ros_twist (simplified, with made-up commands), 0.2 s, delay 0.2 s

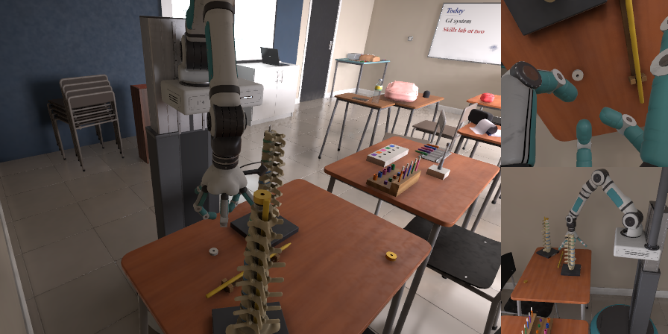R 515 -167 129, -3 0 -100, 40 -91 -1, 36, tips 0 -26 133, 111 -36 131, 15 21 133, -16 21 133, -113 -37 129. Base. Camera 1040 -484 574, -72 54 -44, 58 81 5

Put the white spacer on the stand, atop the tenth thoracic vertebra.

twist: {linear: {x: -0.033, y: -0.026, z: -0.112}, angular: {x: -0.01, y: -0.03, z: 0.18}}
gripper: {position: 0.036}
thumb: {thumb_x: 0.000, thumb_y: 0.000, thumb_z: 0.000}
index: {index_x: 0.000, index_y: 0.000, index_z: 0.000}
middle: {middle_x: 0.000, middle_y: 0.000, middle_z: 0.000}
ring: {ring_x: 0.000, ring_y: 0.000, ring_z: 0.000}
little: {little_x: 0.000, little_y: 0.000, little_z: 0.000}
cmd_vel: {linear: {x: 0.000, y: 0.000}, angular: {z: 0.00}}
